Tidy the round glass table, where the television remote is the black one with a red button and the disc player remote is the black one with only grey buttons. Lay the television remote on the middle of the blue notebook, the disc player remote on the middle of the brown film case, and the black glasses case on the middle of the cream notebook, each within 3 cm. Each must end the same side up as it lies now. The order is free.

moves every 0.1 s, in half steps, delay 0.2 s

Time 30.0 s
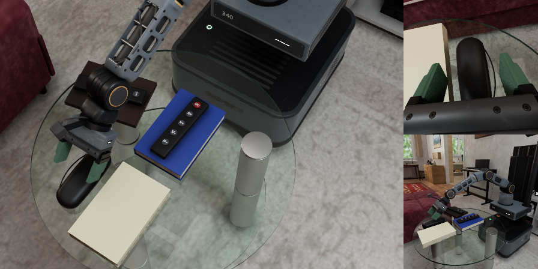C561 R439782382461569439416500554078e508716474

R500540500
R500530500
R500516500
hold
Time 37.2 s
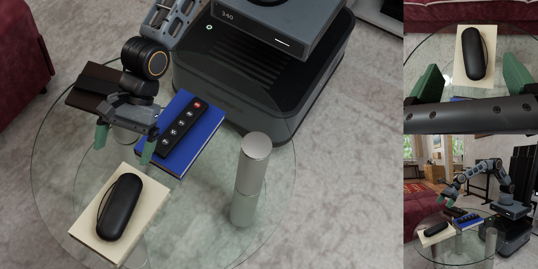C561 R467752378475569432406500535088e522696481

done
